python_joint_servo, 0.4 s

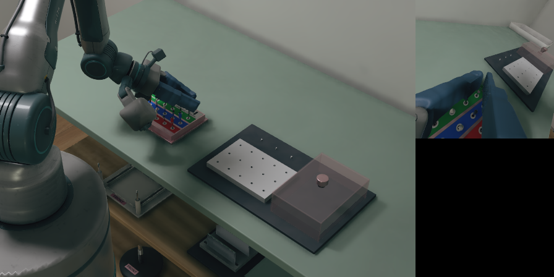R joints -26 50 122 -95 60 -13, 541 14 68, 51 -71 -49, -79 -61 6, 6. Torso joints 202. Camera -487 -834 1081, 60 47 -64, 62 -78 1
arm.servo_j([-0.459, 0.876, 2.132, -1.658, 1.040, -0.222])
arm.gripper.move(0.006)
torso.move(0.202)

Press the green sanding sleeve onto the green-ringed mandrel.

arm.servo_j([-0.461, 0.883, 2.129, -1.659, 1.040, -0.216])
arm.gripper.move(0.000)
